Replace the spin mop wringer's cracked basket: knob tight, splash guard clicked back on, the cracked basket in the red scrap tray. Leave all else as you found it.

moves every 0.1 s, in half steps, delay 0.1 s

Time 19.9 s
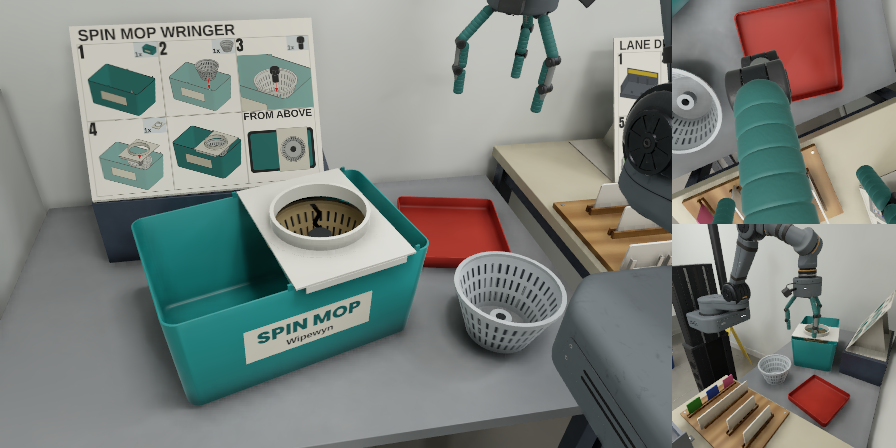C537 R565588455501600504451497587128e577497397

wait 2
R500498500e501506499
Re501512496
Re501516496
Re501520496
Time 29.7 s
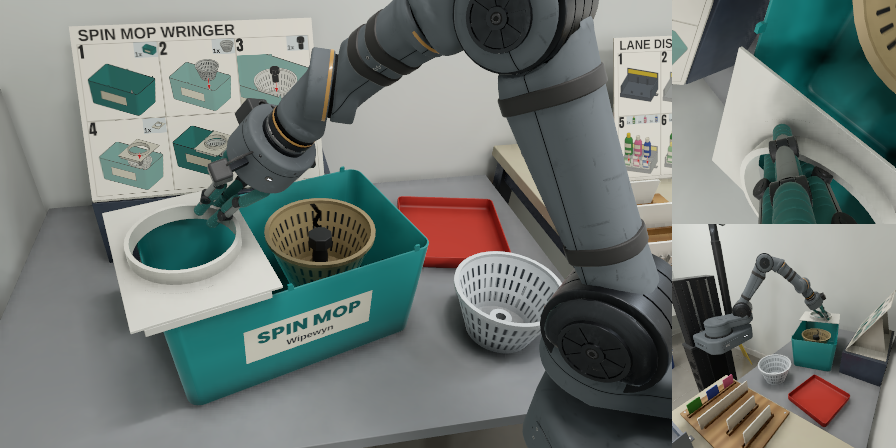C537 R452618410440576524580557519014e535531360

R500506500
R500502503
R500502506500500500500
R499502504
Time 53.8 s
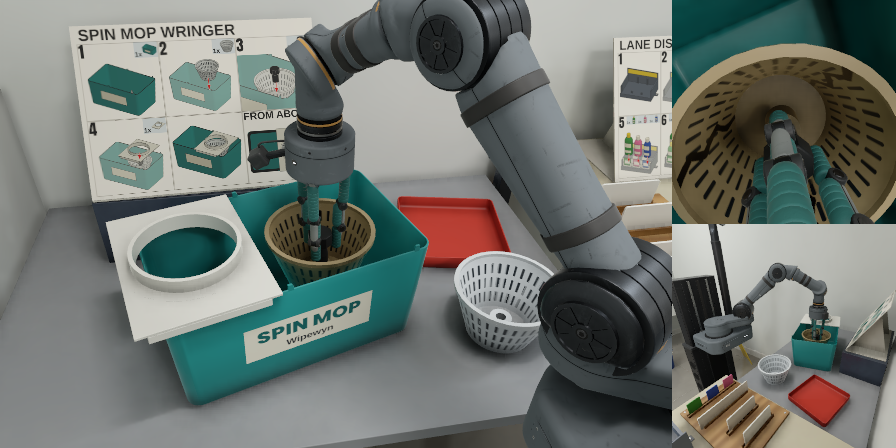C537 R492638418500600500580500440038e529542378

R500500500499382499500
R500500500499384499500
R500500500497384500500
R500500500499384499500e503500506
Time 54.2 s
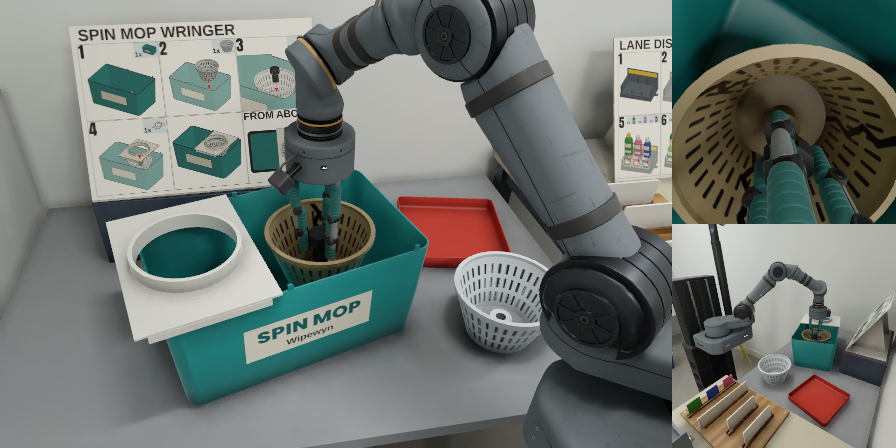C537 R492638418500600500597500524038e530541380

R500500500499384499500
R500500500499382499500
R500500500499384499500
R500500500499384499500
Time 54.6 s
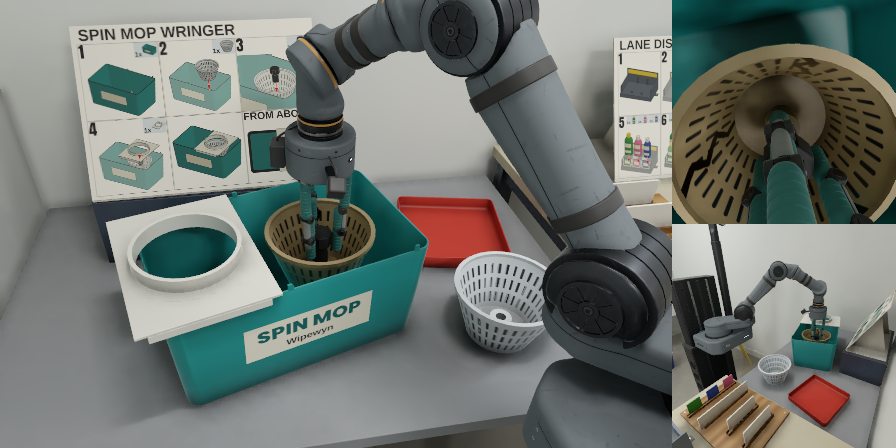C537 R492638418499600500543500590038e532540382

R500500500499384499500
R500500500499382499500
R500500500499382499500
R500500500499384499500
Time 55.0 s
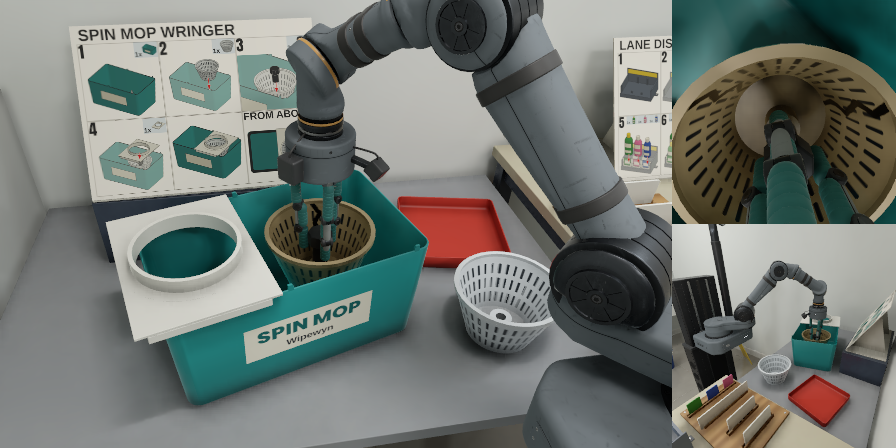C537 R492638418499600500457500590038e533539384

R500500500500384497500e500502503
R500500500501384499500
R500500500501392499506
R500500500501432499500
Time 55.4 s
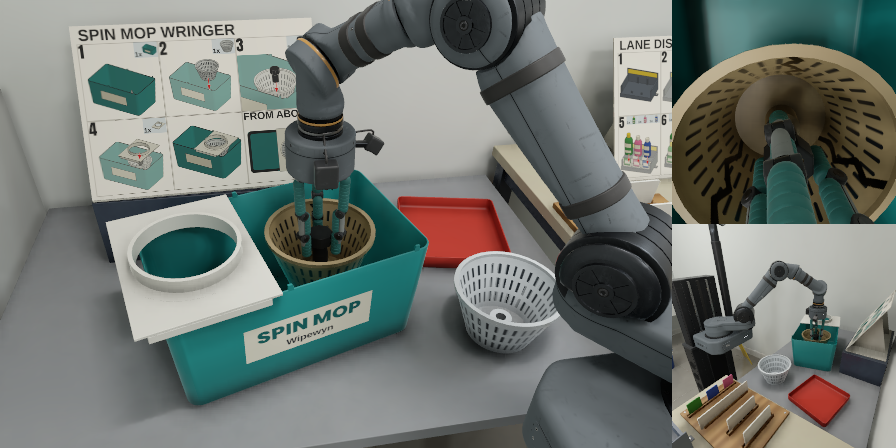C537 R492638418500600500403500526038e535539385

R500500500500486500510
R500500500500548500509
R500500500501594499500
R500500500501614499500
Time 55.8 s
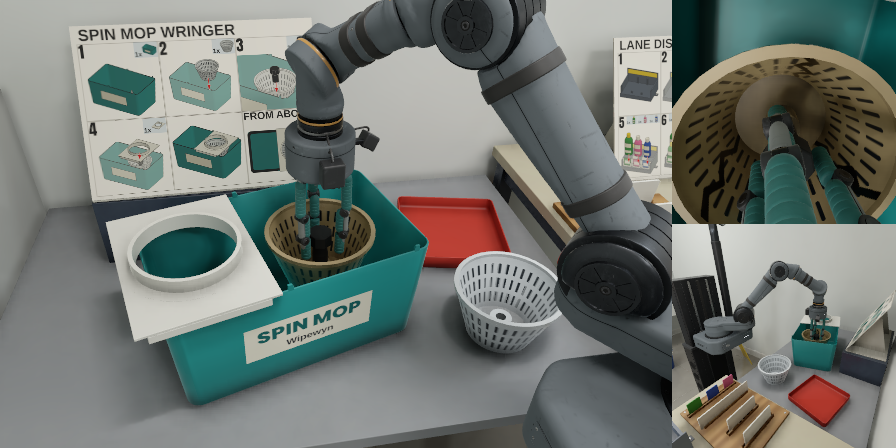C537 R492638418500600500405500531047e535540386

R500500500500616500500
R500500500500618500500
R500500500500618500500e487502487
R500500500500616500500
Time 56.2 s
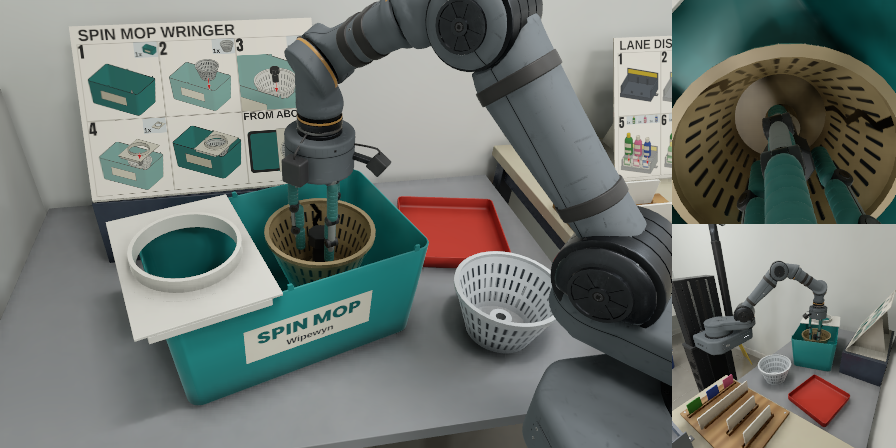C537 R492638418500600500464500593047e533540384

R500500497501616499500
R500500500501616499500
R500500500500616500500
R500500500500618500500
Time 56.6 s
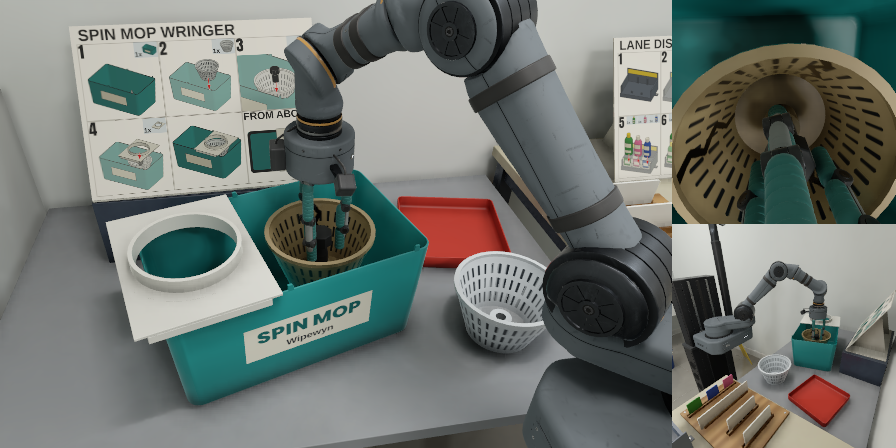C537 R492638418500600500549500587047e531540382

R500500500501616499500
R500500500501616499500
R500500500503616500500
R500500500501616501500
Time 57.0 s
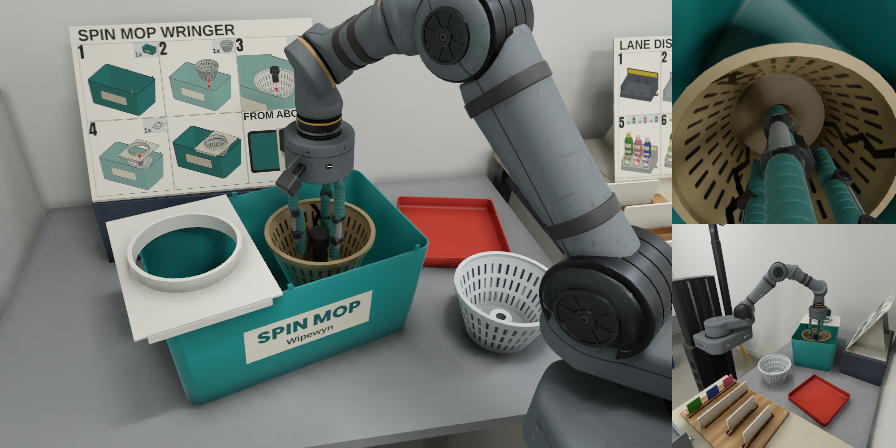C537 R492638418500600500599500517047e530541380

R500500500500616500500
R500500500501616499500
R500500500501616499500
R499500499500616500500e493512487
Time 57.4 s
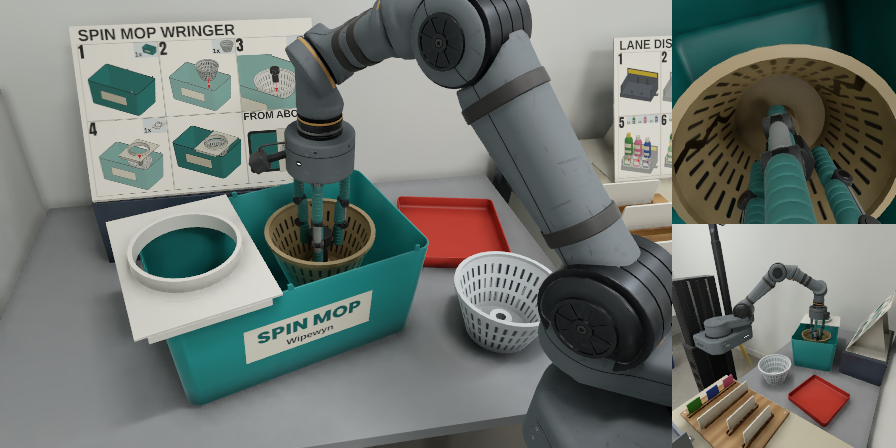C537 R492638418500600500576500435047e530542379

R500500500500618500500
R500500500501618499500
R500500500501616499500
R500502500501616499500
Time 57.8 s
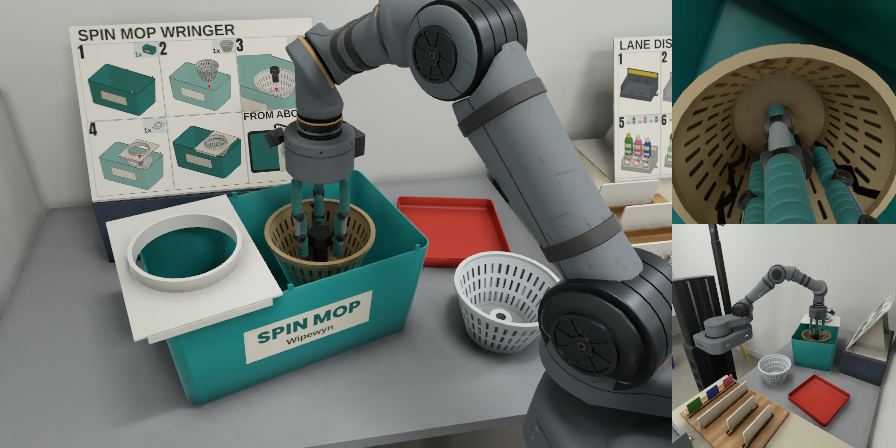C537 R492638418500600500498500400047e528544377

R500500500501608499491
R500500500501566499500
R500500500500514500484
R500500500500452500500
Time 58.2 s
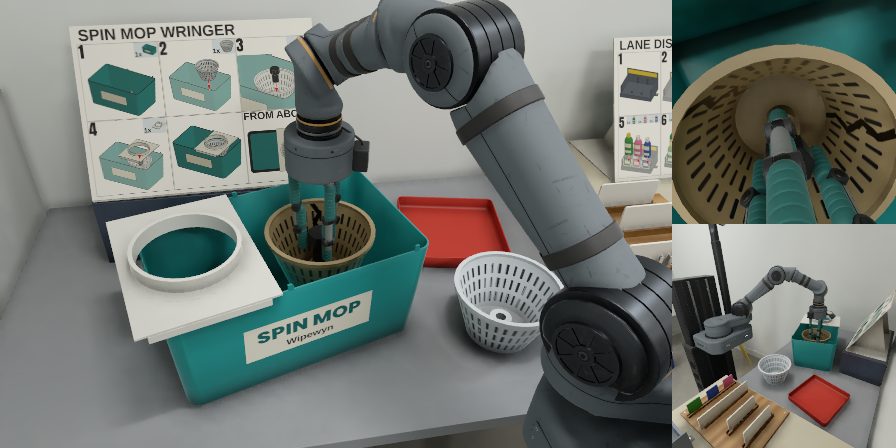C537 R492638418500600500440500420039e528546375

R500500500500404500500
R500500500500384500500
R500500500500384500500
R500500500499384501490
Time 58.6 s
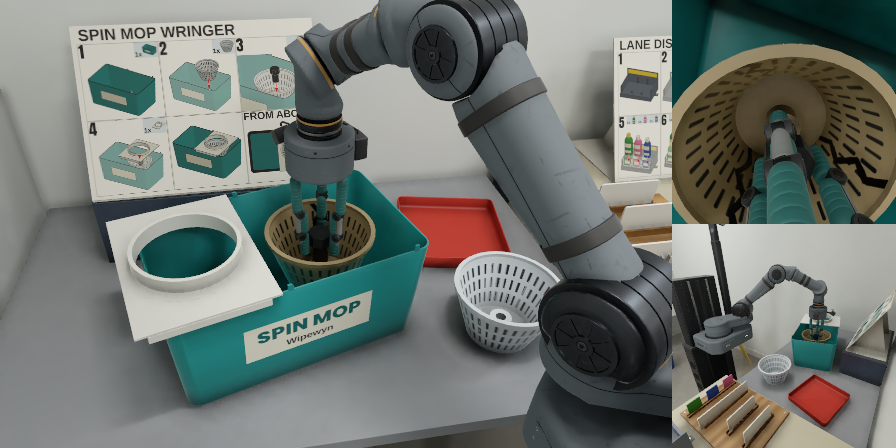C537 R492638418500600501505501400038e528544376

R500500500499384501500
R499498499500384500500
R499498499497384500500e503498506
R500498500497382500500
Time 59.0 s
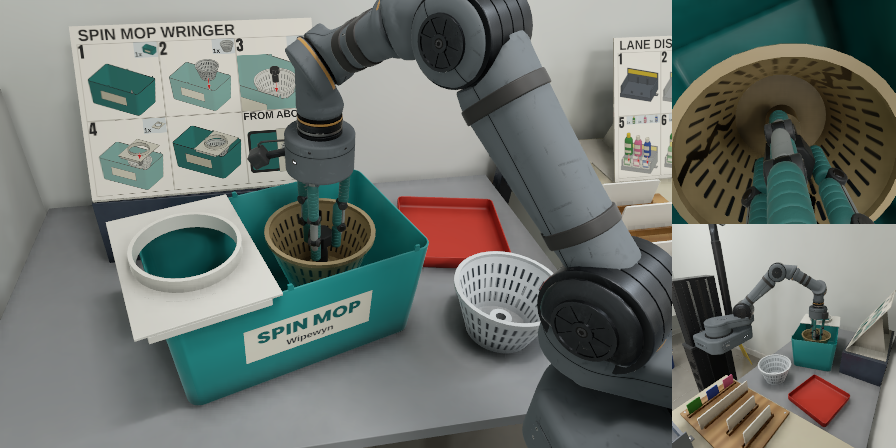C537 R492637418500600501580501440038e529542378

R500498500499382499500
R500498500499384499500
R500498500499384499500
R500498500499384499500
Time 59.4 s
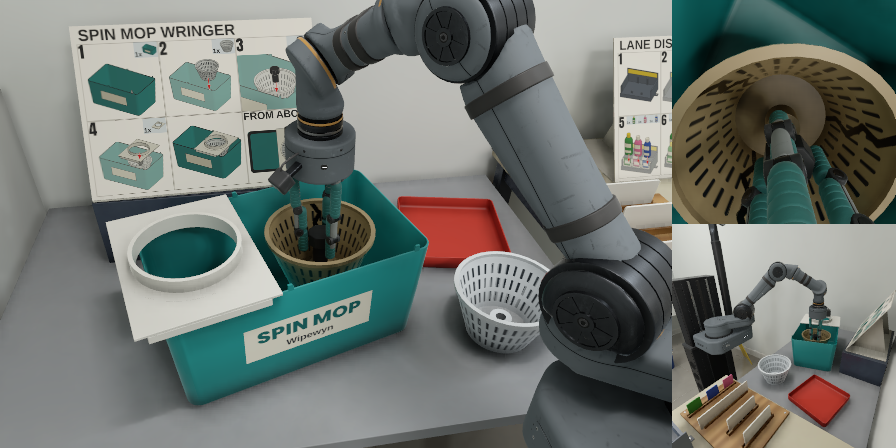C537 R492637418500600500597500524038e530541379

R500498500499382499500
R500498500499382499500
R500498500499384499500
R500498500499384499500
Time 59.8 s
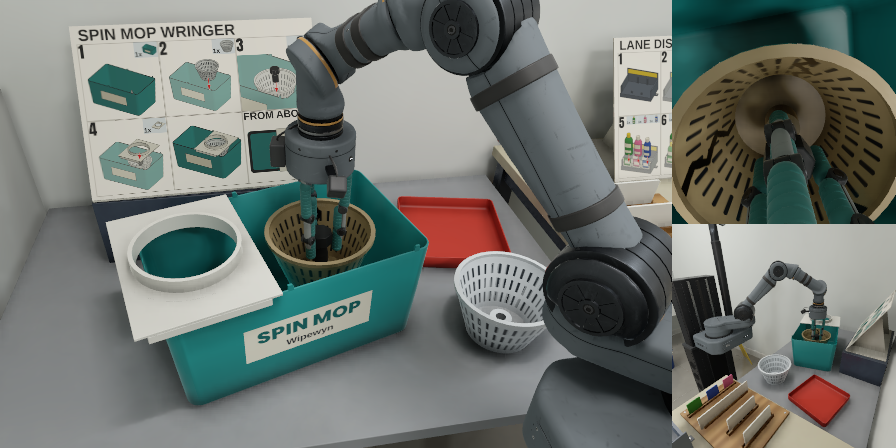C537 R492637418499600500543500591038e532540382

R500496500499384499500
R500496500499384499500
R500496500500384497500e500500503
R500500500500382500500
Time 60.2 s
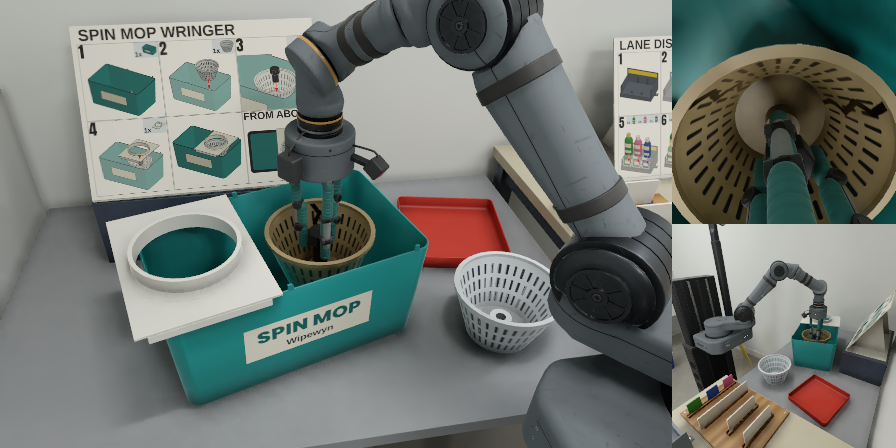C537 R492637418500600500458500591038e534539384

R501502499500384500500
R500500500500384500500
R500498500500392500500
R500500500500432500500
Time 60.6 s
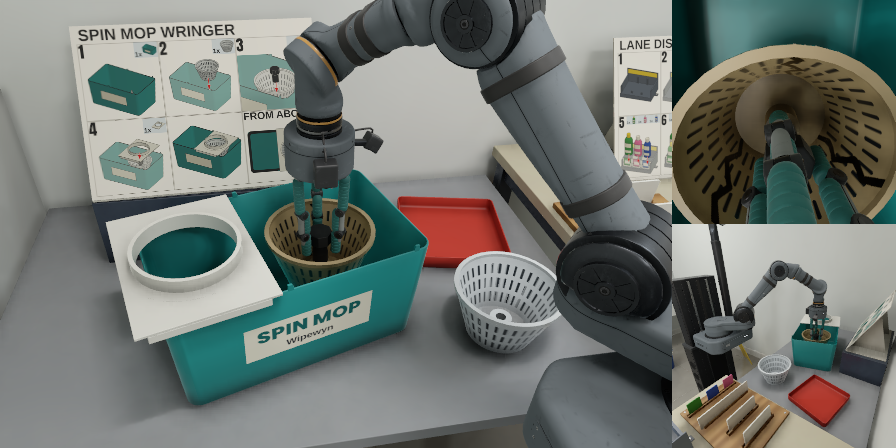C537 R492637418500600500403500525038e534539385

hold
R500500500
hold
R500498500499500499506
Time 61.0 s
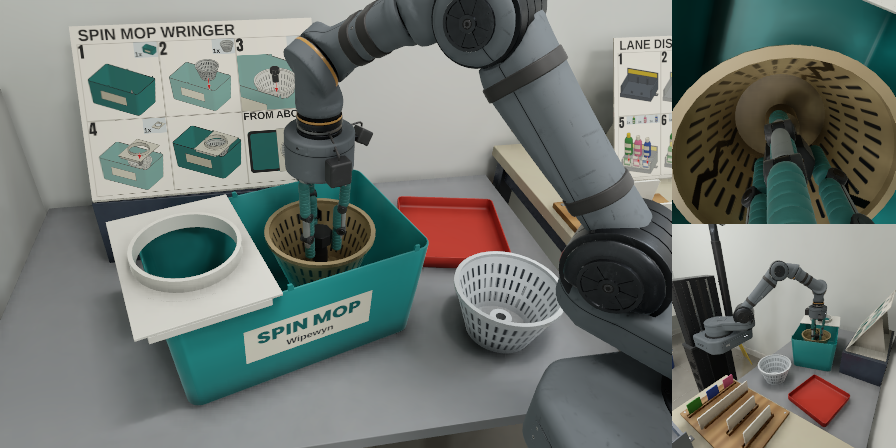C537 R492637418500600501400500506038e535539386

hold
R500500500500510500510
R500502500501552501509
R501500499500594500500
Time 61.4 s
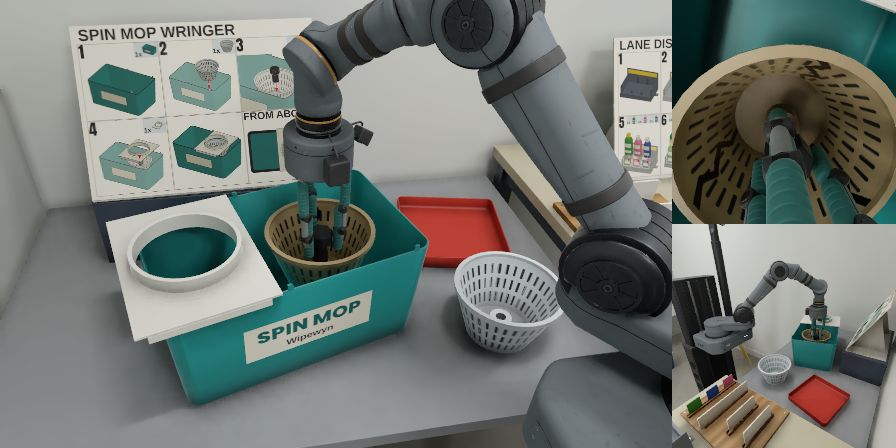C537 R492637418500600500401500514045e535539386

R500500497500610500500
R500502500500616500500e490500487
R500502500500616500500
R499500499501616499500
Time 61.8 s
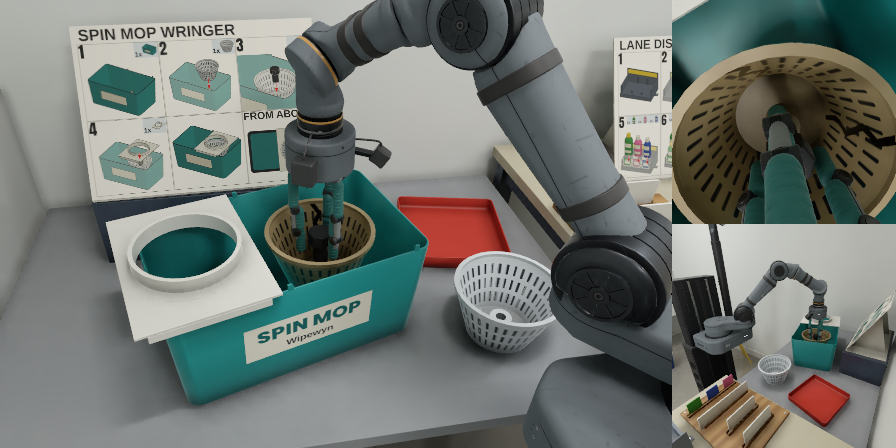C537 R492637418500600499444500583047e534539384

R500500500501614499500
R500500500500616500500
R500500500500616500500
R500500500501616499500
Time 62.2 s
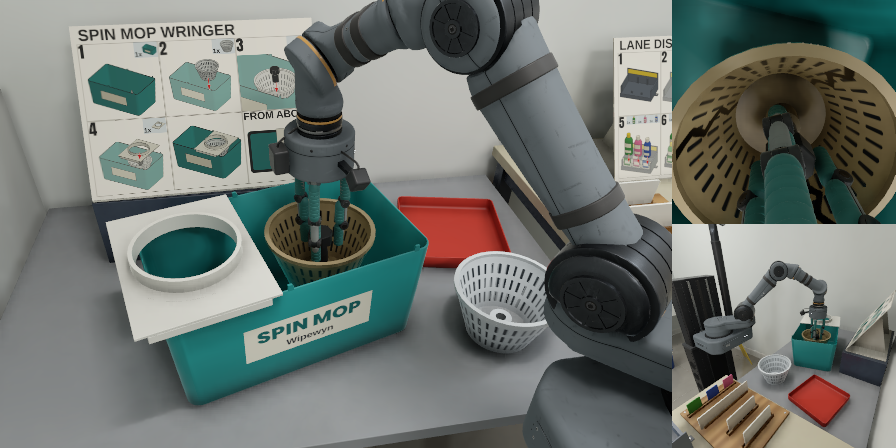C537 R492637418500600499528501596047e532540383

R500502500501614499500
R500502500501614501500
R500500500501616501500
R500500500501616499500
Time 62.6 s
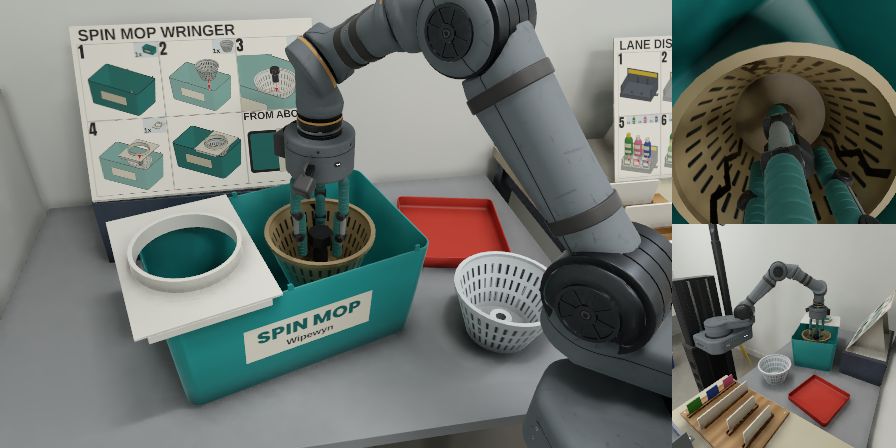C537 R492637418499600500591501541047e531540381

R500500500501614499500
R500502500500606500491e493508487
R500500500500564500500
R500500500501514499483
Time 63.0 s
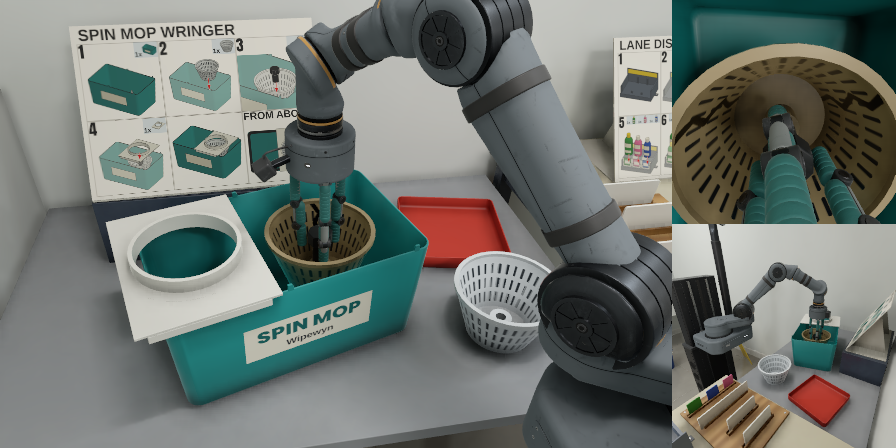C537 R492637418500600499593500462045e530541379

R500500503501452499500
R500500500500406500500
R500500500499386501500
R500498500499384501500
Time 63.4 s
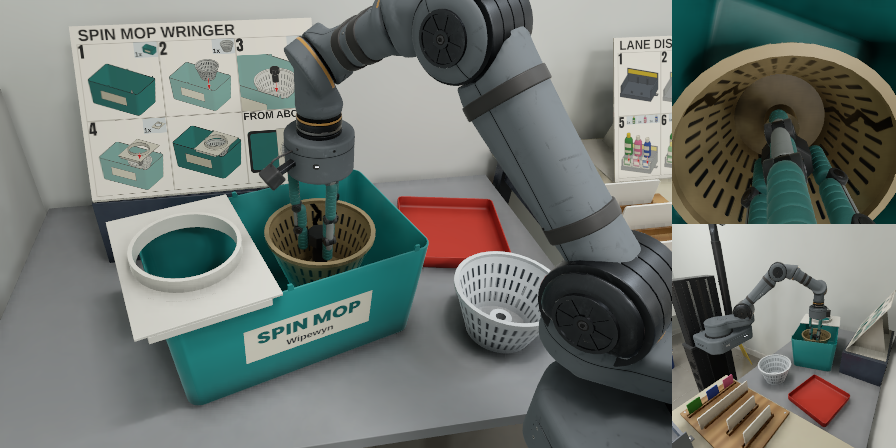C537 R492637418500600500600500505039e530541379

R500498500500384500500
R500498500500384500500
R500500500497386500500
R500500500497386500500
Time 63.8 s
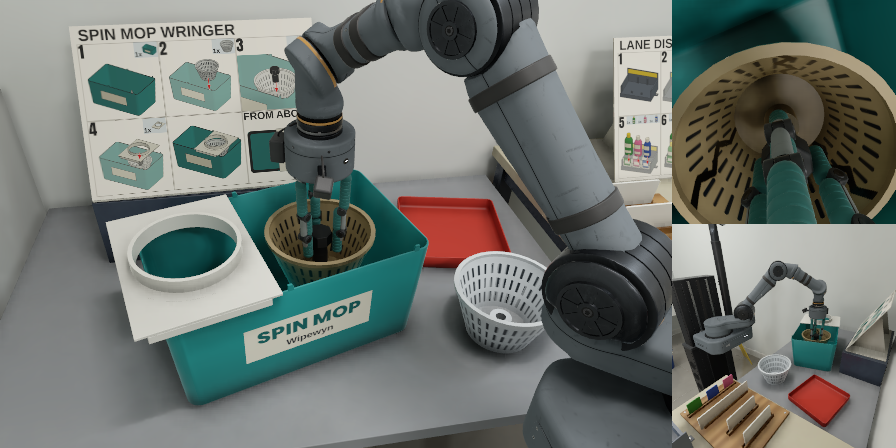C537 R492637418500600500560500580039e531540381

R499500499499384501500
R499498499500386500500
R499498499500386500500
R500498500499384499500
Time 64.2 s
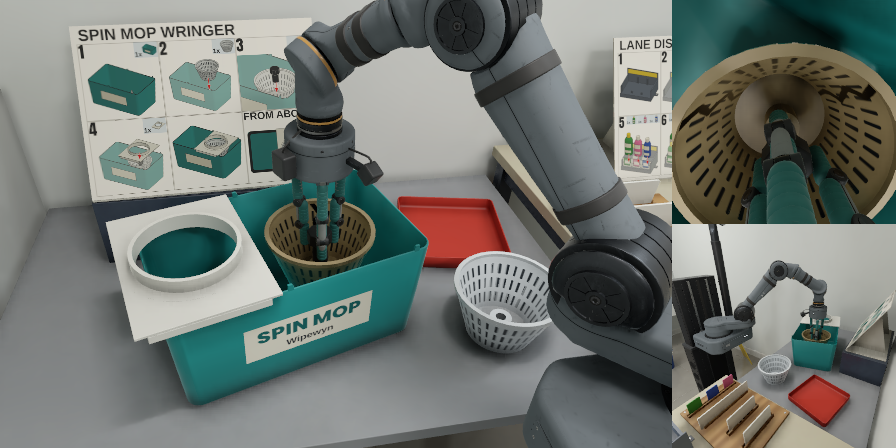C537 R492637418500600500477500597039e533539383

R500498500497384500500e504502504
R500500500499386501500
R500500500500386500500
R500500500500392500500
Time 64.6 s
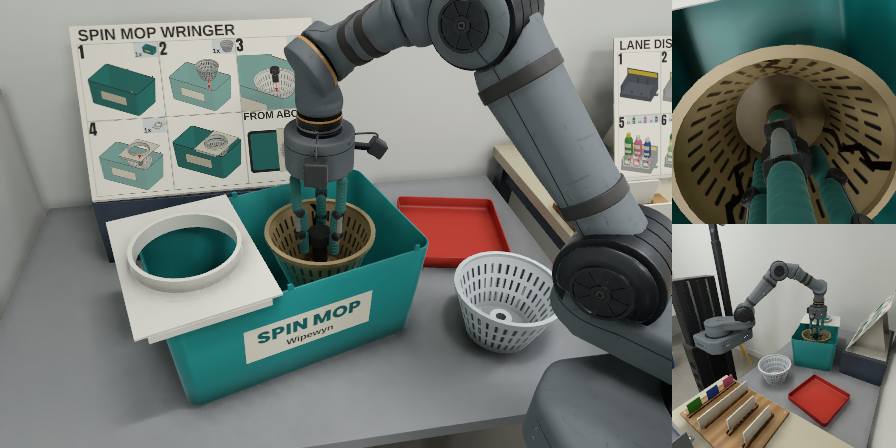C537 R492637418500600500411500545038e534539385

R500500500500432500500
R500500500500476500500
hold
hold
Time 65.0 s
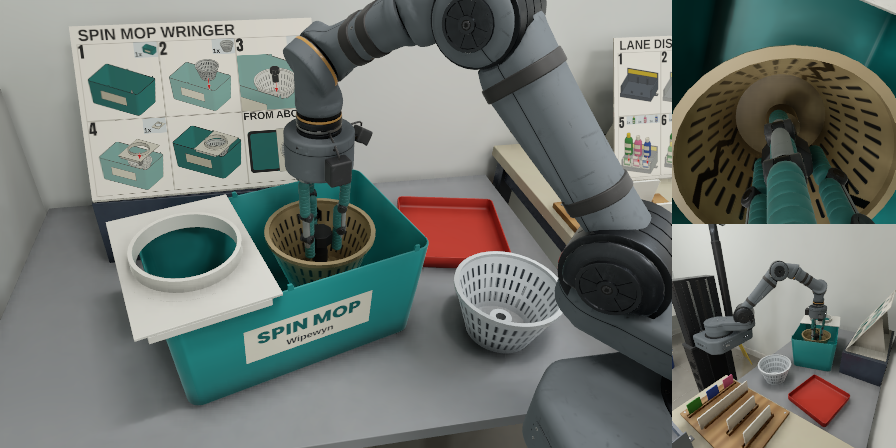C537 R492637418500600500400500505038e535539385

R500500500500502500505
R500500500500510500510
R500500500500550500509
R500500500500594500500
R500500500500612500500
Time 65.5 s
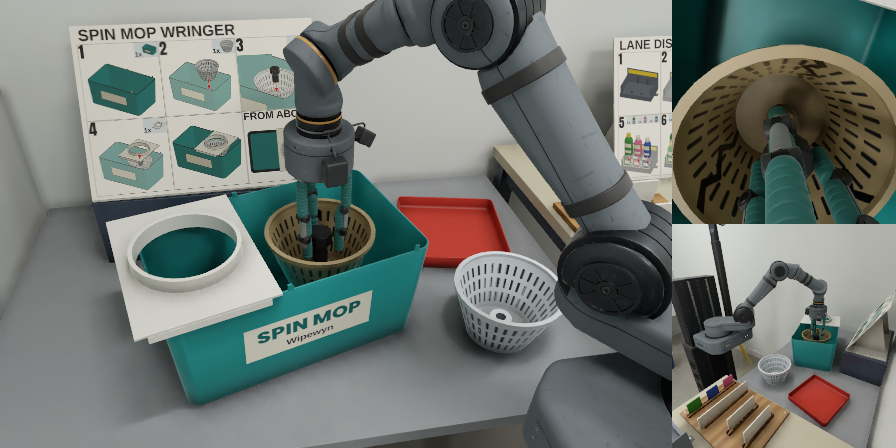C537 R492637418500600500402500522048e535539385

R501500499500616500500
R501500499500616500500
R500500500501616499500
R499500501501614499500
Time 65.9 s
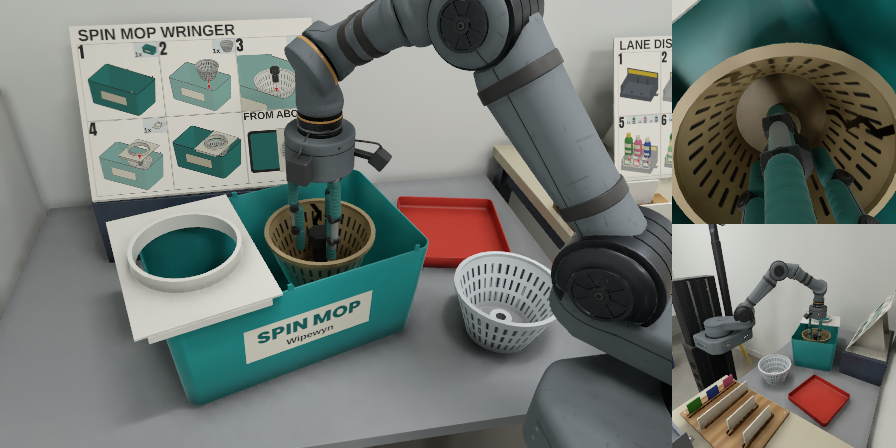C537 R492637418500600500453500588048e534539384

R500502500500614500500e489502486
R500502500501616501500
R499500499501616499500
R500500500501616499500
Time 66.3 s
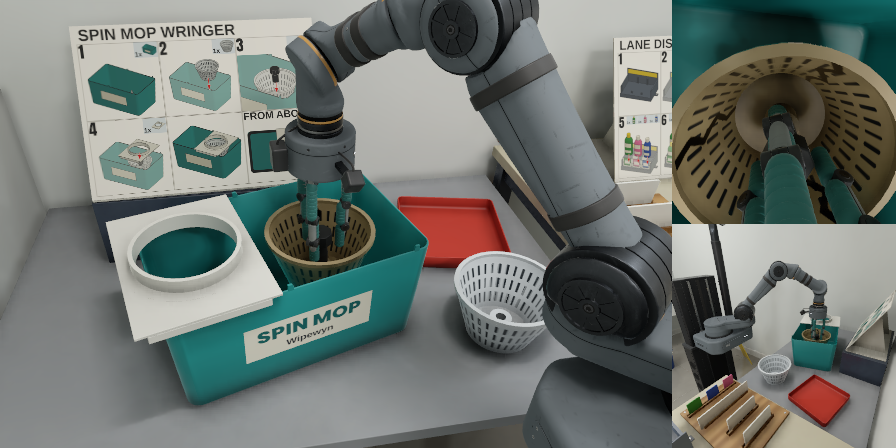C537 R492637418500600500538500593048e532540382

R501502501500616500500
R500502500500614500500
R500500500501614499500
R500500500501616499500
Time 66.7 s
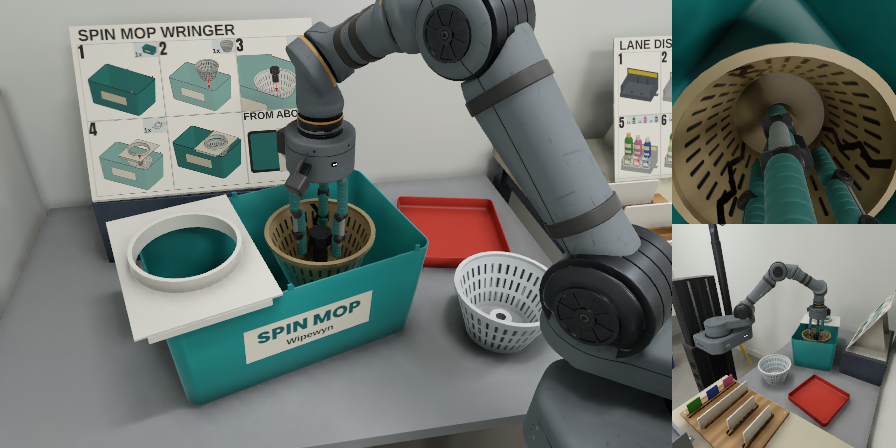C537 R492637418500600499595500530048e530541380

R500500500503608500491
R500500500503566500500
R500500500500512500483
R500500500500452500500
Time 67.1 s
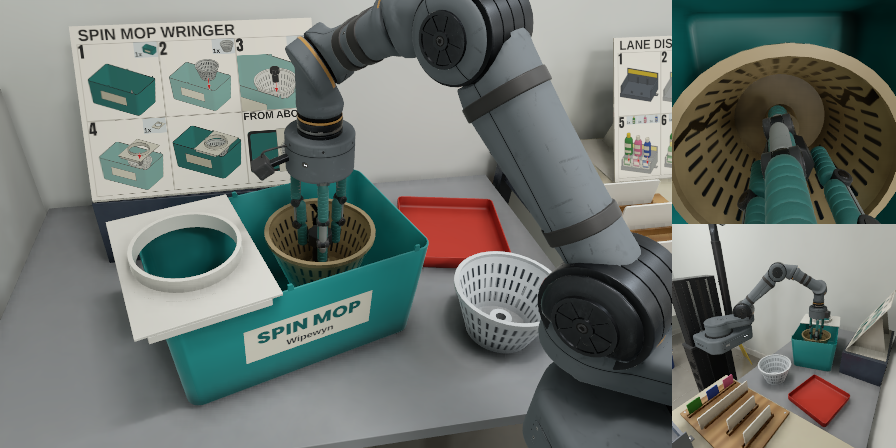C537 R492637418500600500592500460044e530541379

R500500500500406500500
R499500499500386500500
R500498500500384500500
R500498500497386500500
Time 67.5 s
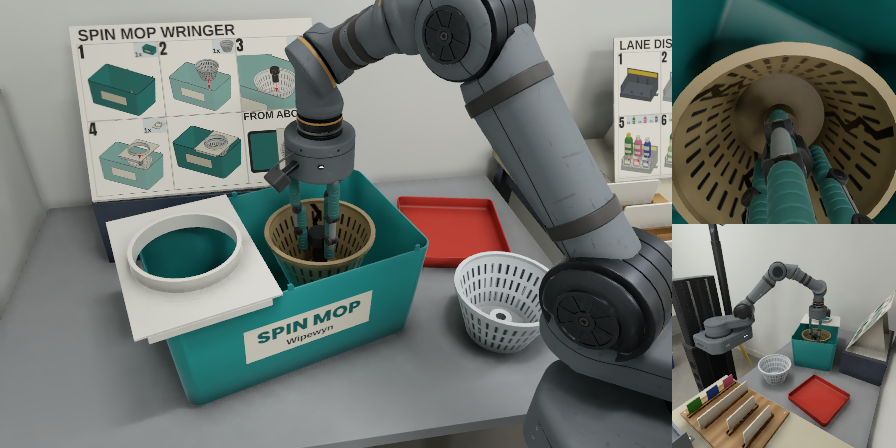C537 R492637418500600501599500516039e530540380

R500498500497386500500
R499500499499384501500e503500506
R499500499500384500500
R499498499500384500500
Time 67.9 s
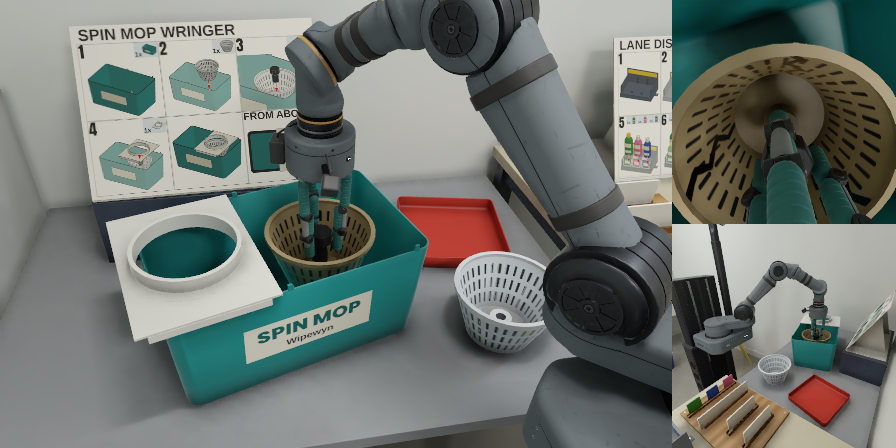C537 R492637418500600500551500586039e532540382

R499498499499384499500
R500500500497386500500
R500500500499386501500
R500498500500384500500
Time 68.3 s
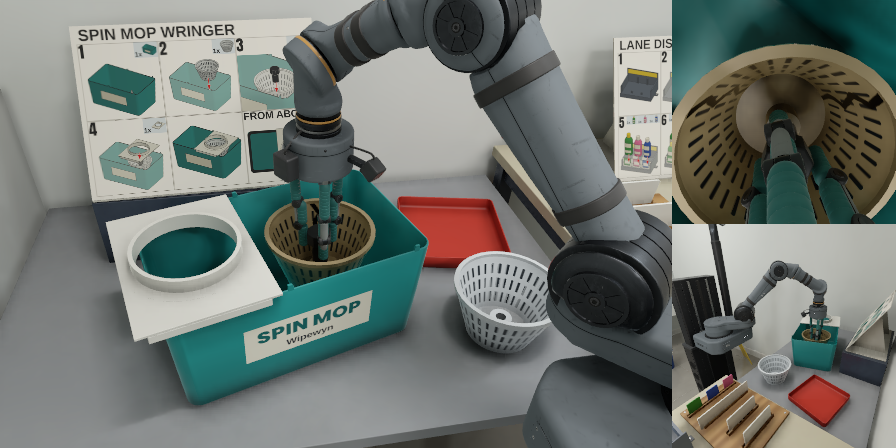C537 R492637418500600500466500594039e533539383

R500498500500384500490
R500500500500386500500
R501500501499394499500
R501498501500434500500
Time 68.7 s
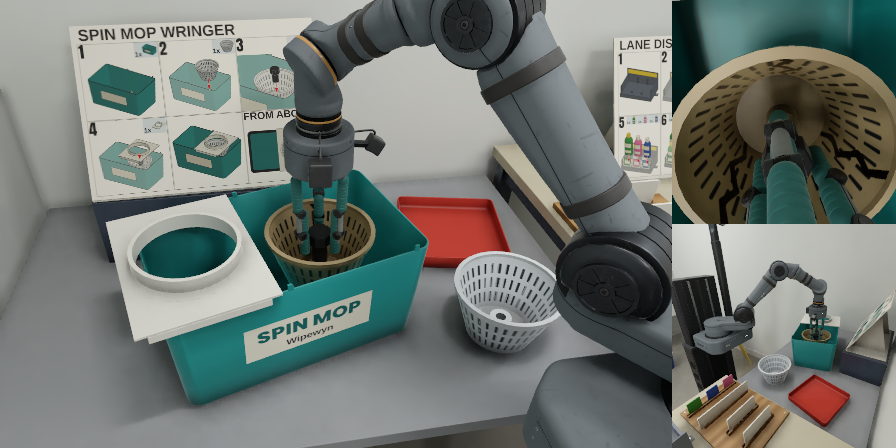C537 R492637418500600500406500535038e535539385

R500500500499476501500
hold
hold
R500500500500502500505
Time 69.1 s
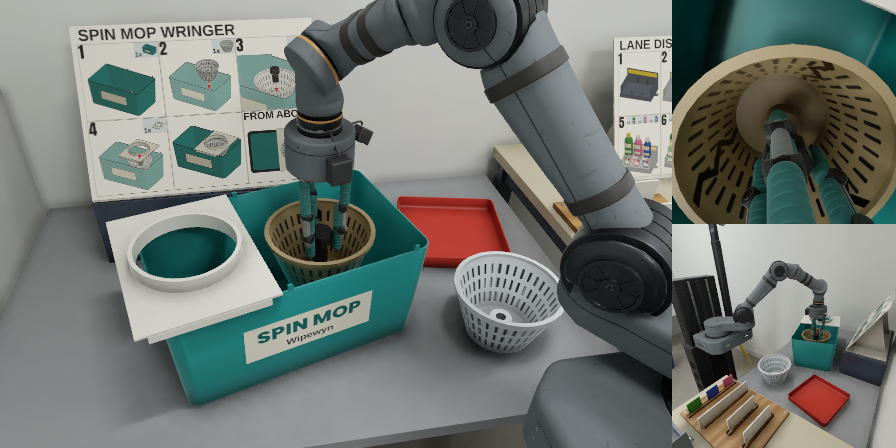C537 R492637418500600500400500505038e535539386

R500498500500510500510
R500500500501550499509
R500500500501594499500e489498489
R500502500500612500500
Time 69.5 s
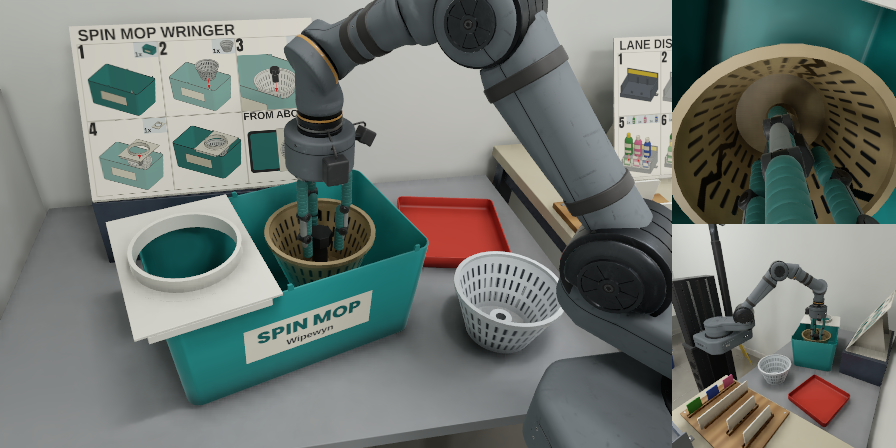C537 R492636418500600500402500522048e535539386

R499500499500614500500
R501500499500614500500
R500500500500616500500
R500500500501616499500
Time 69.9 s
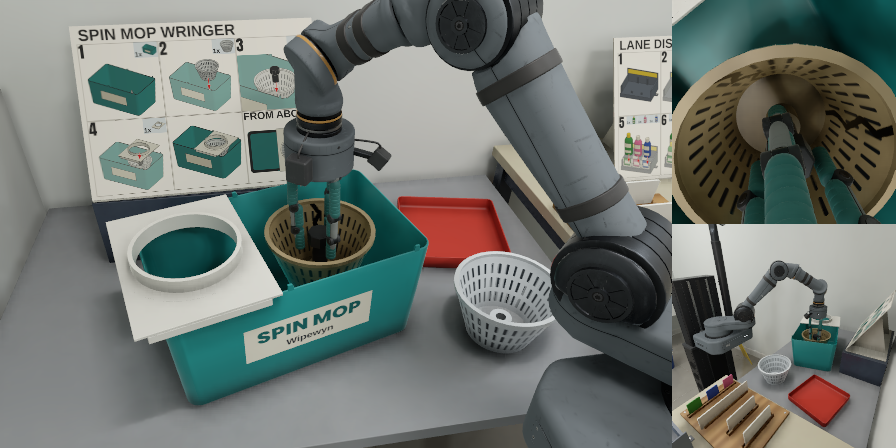C537 R492637418500600500453500588048e533539384

R500502500501616499500
R500502500500616500500
R500500500500614500500
R500500500501616499500e490504484
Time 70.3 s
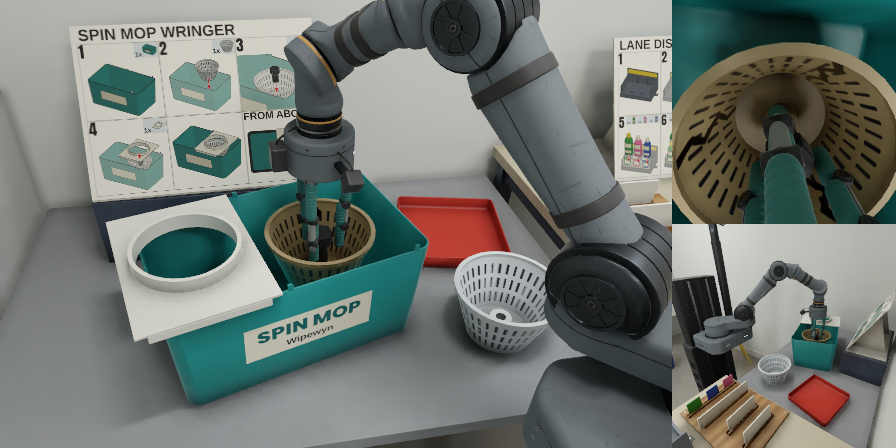C537 R492637418500600499538501593048e532540383

R500500500503616500500
R499500499503616500500
R500502500500616500500
R501502501500614500500
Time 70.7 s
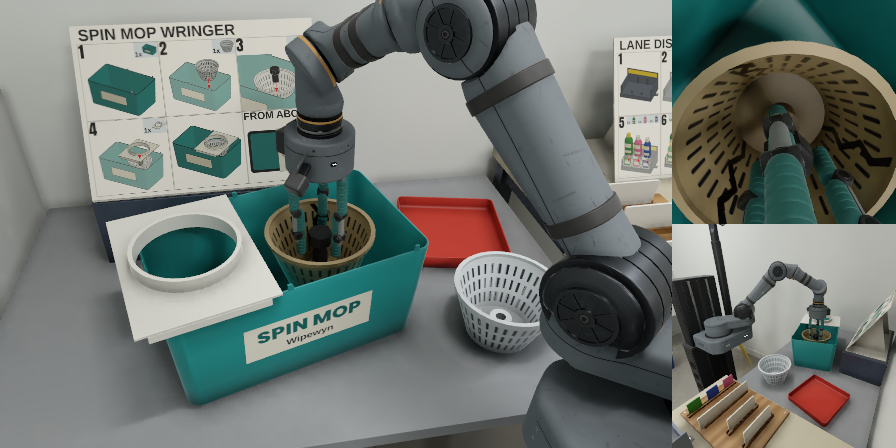C537 R492637418500600500595500530048e531540380

R500500500501606499491
R500498500501566499500
R500500500500514500484
R500500500500452500500
